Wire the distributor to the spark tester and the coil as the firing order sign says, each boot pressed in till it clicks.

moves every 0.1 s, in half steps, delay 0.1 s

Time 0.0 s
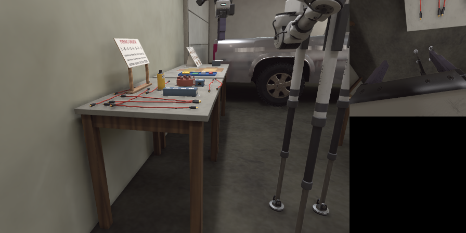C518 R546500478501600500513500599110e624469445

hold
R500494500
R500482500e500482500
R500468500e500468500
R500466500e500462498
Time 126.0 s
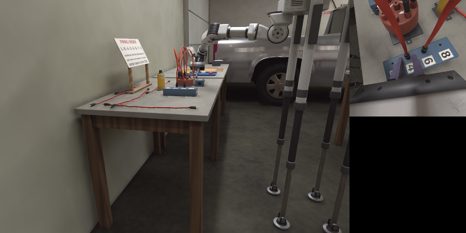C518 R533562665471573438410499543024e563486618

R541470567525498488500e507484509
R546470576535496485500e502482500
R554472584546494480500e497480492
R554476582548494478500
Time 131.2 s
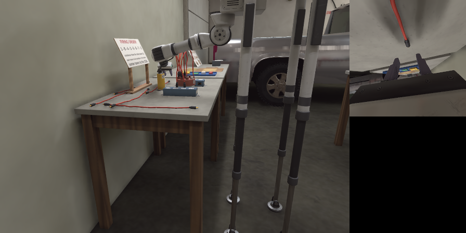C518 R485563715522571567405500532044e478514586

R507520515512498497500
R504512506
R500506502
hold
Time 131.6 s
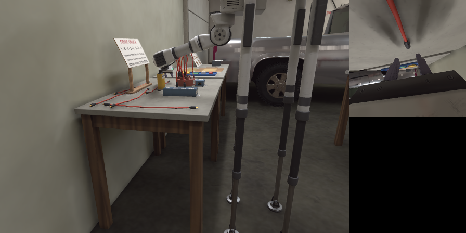C518 R486567718523565572405500531044e480521586

hold
hold
R498506498500500498484
R496512498
R492522497
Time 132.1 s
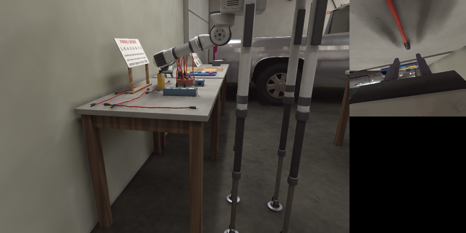C518 R486568718523565572405500531044e480522586

R492528499498502500500
R494532500
R498528500
R498520500
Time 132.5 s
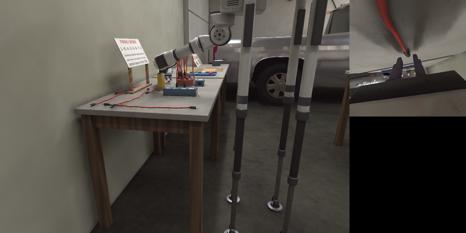C518 R485574718524566571405501532028e482525587

R498510500
R498504500
R500502500
hold
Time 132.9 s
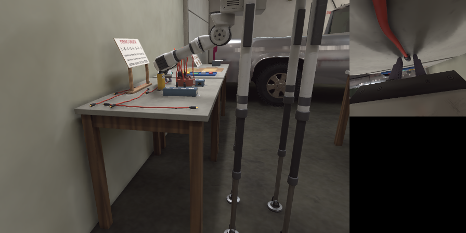C518 R485576718524566571405501532028e483526587

R500500500500498500472
hold
hold
hold
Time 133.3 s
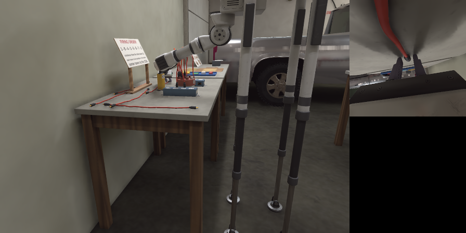C518 R485576718523566572405501531028e482526587

hold
hold
hold
hold
hold
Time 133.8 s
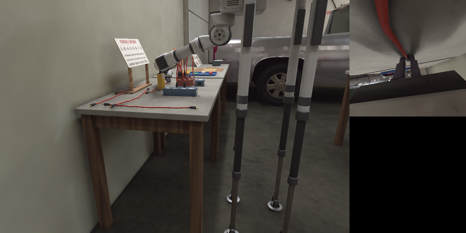C518 R485576718524566572405501531013e482526587

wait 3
R500496500
R500492500e496488500
R498480498498502502500
R496470494496502502500
R495460486492504503500
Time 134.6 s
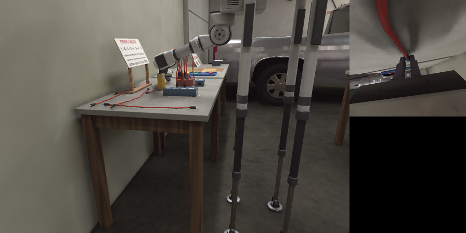C518 R484573717524567571405500531013e482524587

R492452479490506503500
R490452475488506505500
R492458475486506505500
R493472481488504503500
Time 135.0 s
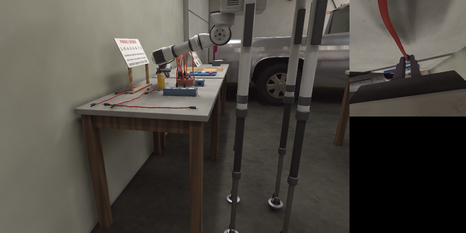C518 R483564713524572565406500534013e479518586

R495482488492504501500
hold
hold
hold
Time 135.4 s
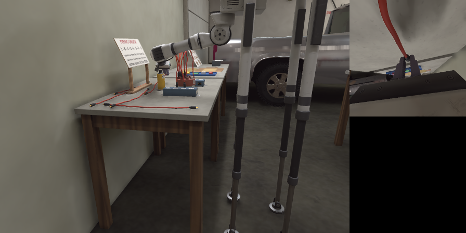C518 R482561711525576561407501537013e478514586

R500500500
hold
B498502500
B492510500
B485520501
B480528501
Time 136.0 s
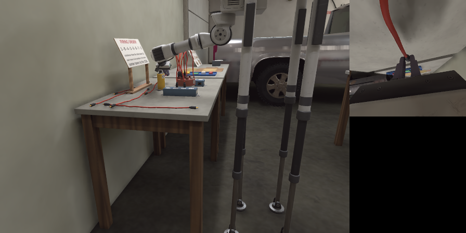C518 R483562709525576560407501537013e478514584

B478531501
B481527500
B487518500
hold
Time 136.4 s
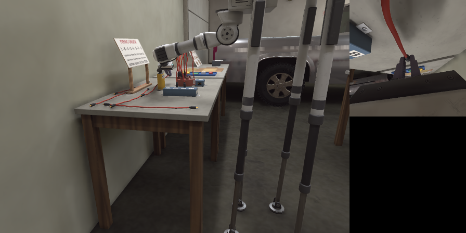C518 R487561696524575561407501536013e483514571

hold
hold
hold
hold
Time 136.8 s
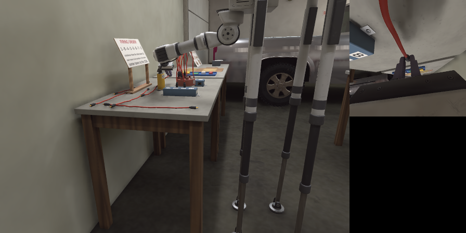C518 R488561694524576561407501536013e484514569

hold
hold
R498496496498500502500
R495488492492502505500
R488476479483504509500
